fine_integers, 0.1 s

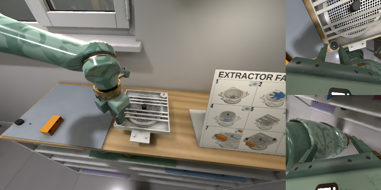R 140 -222 561, 19 52 -83, 61 -73 -31, 110. L 415 131 924, 2 -1 -100, -53 -85 -1, 36. Base. Head 7 44. Camera 206 10 1247, 71 9 -70, 13 -99 0
14027,-22201,56074,-25167,-7997,-4894,11000,41520,13055,92369,30189,-8637,362,3587,0,0,0,1293,7695

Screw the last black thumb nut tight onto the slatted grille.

13995,-22194,56102,-25170,-8000,-4896,11000,42793,15502,93824,30000,-7452,1399,3587,-1,5,1,1277,7712
